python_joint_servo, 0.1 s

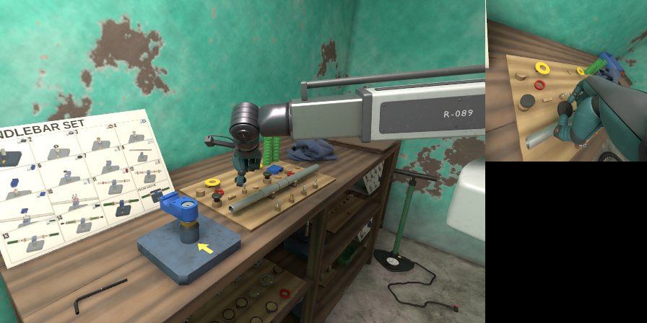R joints -45 82 116 -38 -79 88, 566 365 89, 1 0 -100, 80 -60 1, 9, tips 17 27 105, 17 70 105, 7 33 70, -8 28 64, -17 31 56. Torso joints 687. Base. Camera -53 769 433, 78 -51 -36, -55 -84 2
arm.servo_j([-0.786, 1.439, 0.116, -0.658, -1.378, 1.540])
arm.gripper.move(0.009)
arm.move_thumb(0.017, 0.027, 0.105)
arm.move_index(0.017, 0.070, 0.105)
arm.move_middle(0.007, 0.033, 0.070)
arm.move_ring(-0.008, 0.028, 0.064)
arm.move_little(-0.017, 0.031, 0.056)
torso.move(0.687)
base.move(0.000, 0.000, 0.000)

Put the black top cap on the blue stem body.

arm.servo_j([-0.842, 1.455, 0.124, -0.650, -1.380, 1.523])
arm.gripper.move(0.000)
arm.move_thumb(0.018, 0.032, 0.102)
arm.move_index(0.018, 0.065, 0.103)
arm.move_ring(-0.009, 0.029, 0.062)
arm.move_little(-0.017, 0.031, 0.058)
